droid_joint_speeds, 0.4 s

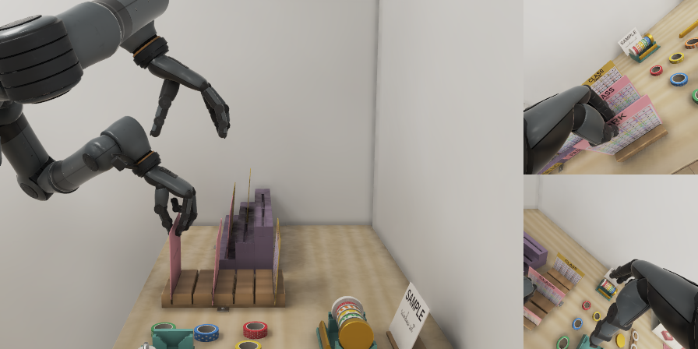R joints 84 55 -53 110 -113 94 -112, 505 -24 375, 0 0 -100, 100 0 0, 96, tips 17 -13 122, 29 106 123, 6 107 125, -18 107 121. L joints 7 40 -35 135 10 -86 48, 468 142 146, 0 0 -100, -100 8 0, 0, tips 17 -37 123, 24 -51 124, 6 -51 124, -13 -41 64. Torso joints 701. Camera 541 -1160 502, 8 98 -18, 100 -8 0

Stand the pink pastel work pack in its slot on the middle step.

[0.00, 0.00, 0.00, 0.00, 0.00, 0.00, 0.00, 0.00, 0.000, 0.000, 0.000, 0.000, 0.000, 0.000, 0.000, 0.000, 0.000, 0.000, 0.000, 0.000, 0.08, -0.01, 0.08, 0.08, 0.10, -0.16, -0.02, 1.00, 0.000, 0.000, 0.000, 0.000, 0.000, 0.000, 0.000, 0.000, 0.000, 0.000, 0.000, -0.008, 0.000]
